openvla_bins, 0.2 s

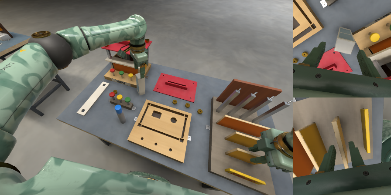R 406 217 423, 0 60 80, -36 75 -56, 30. L -39 -140 599, 0 61 79, -42 -72 55, 72. Base. Camera 584, 0 -60 -80

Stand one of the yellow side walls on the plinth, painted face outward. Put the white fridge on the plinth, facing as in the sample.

128 128 128 128 128 128 70 128 131 139 128 130 132 167 128 128 128
